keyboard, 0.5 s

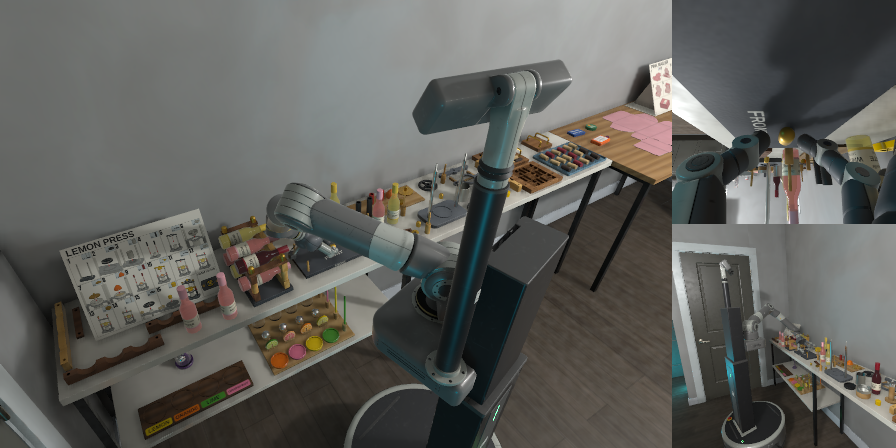R -39 1063 1221, 58 70 42, -53 -6 84, 31, tips 0 -29 176, 30 125 157, 0 26 178, -30 122 159. Base. Camera 1906, -1 62 79, 100 1 0

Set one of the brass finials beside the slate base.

> d1 f7 w6 e2 x1 index 0 1 -1
